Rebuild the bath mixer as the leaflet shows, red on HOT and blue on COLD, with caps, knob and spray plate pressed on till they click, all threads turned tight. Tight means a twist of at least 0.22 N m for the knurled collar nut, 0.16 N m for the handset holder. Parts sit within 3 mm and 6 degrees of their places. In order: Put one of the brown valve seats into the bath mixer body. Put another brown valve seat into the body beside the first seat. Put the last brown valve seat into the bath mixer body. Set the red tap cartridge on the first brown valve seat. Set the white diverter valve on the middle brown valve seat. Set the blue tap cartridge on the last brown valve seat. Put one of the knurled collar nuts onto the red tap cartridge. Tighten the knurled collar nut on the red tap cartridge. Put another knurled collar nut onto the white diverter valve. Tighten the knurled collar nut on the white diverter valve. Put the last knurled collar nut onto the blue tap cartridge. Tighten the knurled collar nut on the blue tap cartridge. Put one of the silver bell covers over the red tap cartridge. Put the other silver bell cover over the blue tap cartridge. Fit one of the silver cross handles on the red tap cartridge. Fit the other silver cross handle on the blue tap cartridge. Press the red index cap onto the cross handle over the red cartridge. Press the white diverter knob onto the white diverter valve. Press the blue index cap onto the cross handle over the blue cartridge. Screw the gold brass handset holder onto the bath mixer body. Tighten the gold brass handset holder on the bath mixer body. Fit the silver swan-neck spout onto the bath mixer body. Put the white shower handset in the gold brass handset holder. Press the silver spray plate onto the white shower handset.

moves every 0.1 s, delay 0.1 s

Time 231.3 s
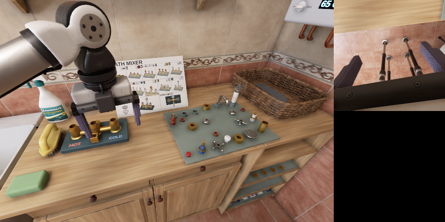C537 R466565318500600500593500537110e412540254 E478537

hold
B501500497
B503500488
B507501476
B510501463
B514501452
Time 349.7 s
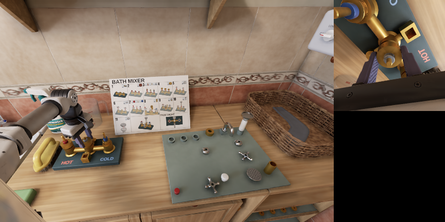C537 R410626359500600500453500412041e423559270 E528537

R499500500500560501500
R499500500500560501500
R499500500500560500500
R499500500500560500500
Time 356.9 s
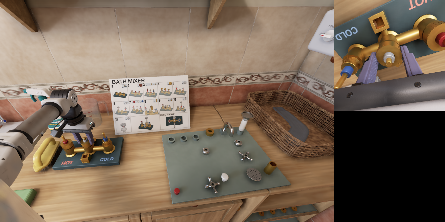C537 R410626359501600501403500526042e422564269 E528537

R499500499499560501500
R499500499500560501500
R499500499500560500500
R499500499500560500500
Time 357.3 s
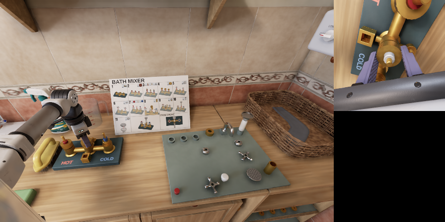C537 R410626359500600500453500589042e422566269 E528537

R499500499500560500500
R499500499500560501500
R499500500500560501500
R499500500500560500500
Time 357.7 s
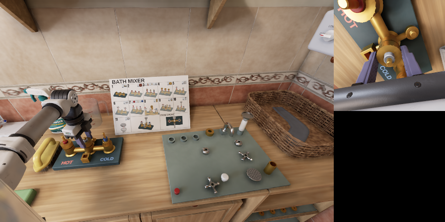C537 R410626359500600500534500594042e421568269 E528537

R499500500500560500500
R499500500500560500500
R499499500500556501510
R499499500500537501507
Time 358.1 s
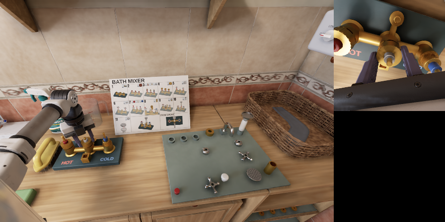C537 R410626359500600500591500540042e421569269 E528537

hold
hold
R499499501500500500500
hold
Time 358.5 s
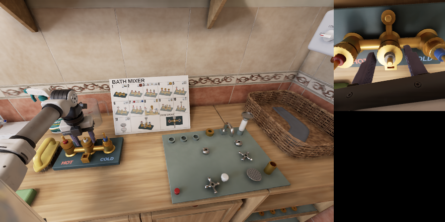C537 R410626359500600500596500528049e421569269 E528537

hold
hold
R500500500500478500500
R500500500500456500500
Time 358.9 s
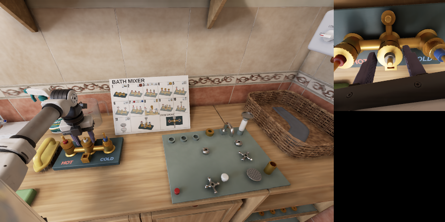C537 R410626359500600500590500544049e421569269 E528537

R500500500500443500500
R500500500500442500500e500500500
R500500500500442500500
R500501500500443500500
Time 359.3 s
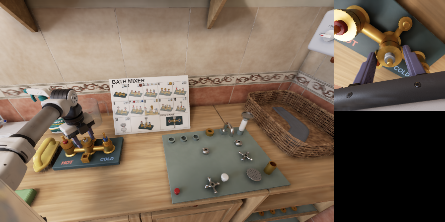C537 R410626359500600500531500595049e421569269 E528537

R500500500500443500500
R500500500500443500500
R500500500500442500500
R500500500500442500500
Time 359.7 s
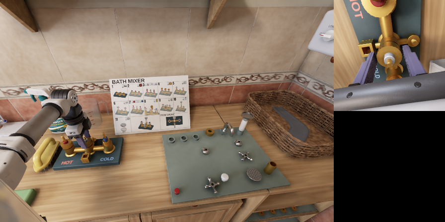C537 R410626359500600500454501589049e422567269 E528537

R500500500501442500500
R500500500501443500500
R500500499500443500500
R500500500500443500500
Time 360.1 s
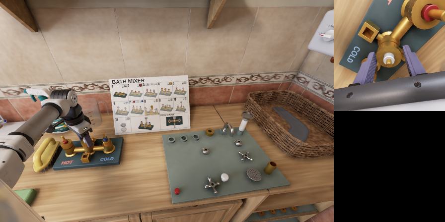C537 R410626359500600500405500530049e422565269 E528537

R500499500500442500500
R500500500500442500500
R500500500500442500500
R500500500500443500500
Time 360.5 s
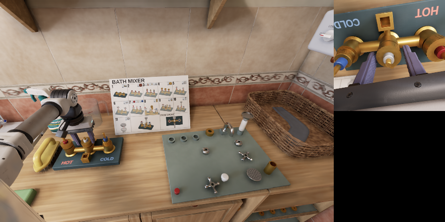C537 R410626359500600500408500461049e423562270 E528537

R500499500500443500500
R500500500500443500500
R500500500500442500500
R500500500500442500500
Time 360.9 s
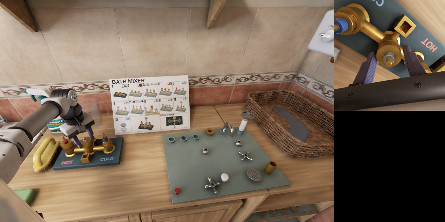C537 R410626359500600500463500407049e423559270 E528537

R500500500500442501500
R500500500500443501500
R500500500500443500500
R500499500501443500500
